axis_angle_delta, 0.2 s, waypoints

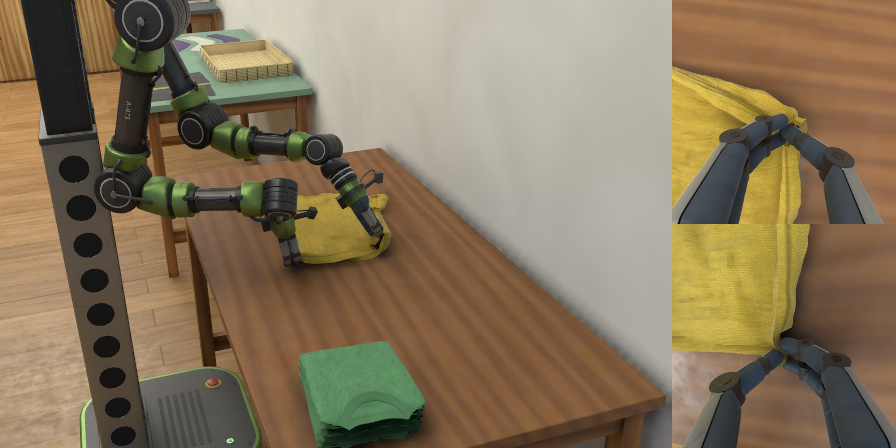R 328 -213 27, 18 17 -97, 0 -98 -17, 0, tips 0 -8 145, 12 5 147, -12 5 146. L 545 -213 63, 47 0 -88, 0 -100 0, 0, tips 0 6 146, 12 -4 148, -12 -4 148. Base. Camera -47 -1770 876, 27 86 -43, 95 -31 -3

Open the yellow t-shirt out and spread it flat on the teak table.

right position: 0.0 0.0 0.0; thumb: 0.0 1.5 -0.7; index: 0.0 -1.1 -0.5; middle: 0.0 -1.0 -0.5
left position: -1.9 0.1 -1.3; rotation: -0.13 -0.99 0.00 1.7; gripper: 0.0; thumb: 0.0 -1.7 -0.8; index: 0.0 1.5 -0.6; middle: 0.0 1.4 -0.7
base: 0.0 0.0 0.0
